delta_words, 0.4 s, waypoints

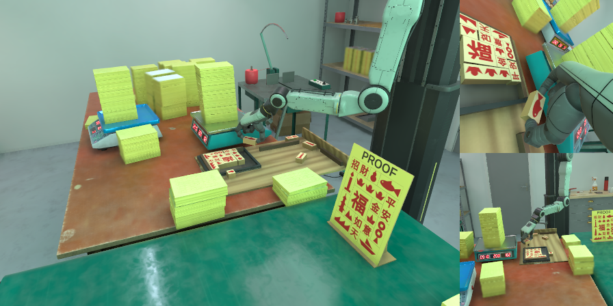R 70 591 1330, 2 97 23, -90 -8 42, 34, tips 20 20 137, 20 93 138, 8 54 76, -13 52 68. Base. Camera 1439, -2 44 90, 100 4 0

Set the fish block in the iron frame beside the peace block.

R left 17 down 2 near 17 tipaway 1 cw 18 tipleft 2 close 15t501514497i502486496m500499501r500500500
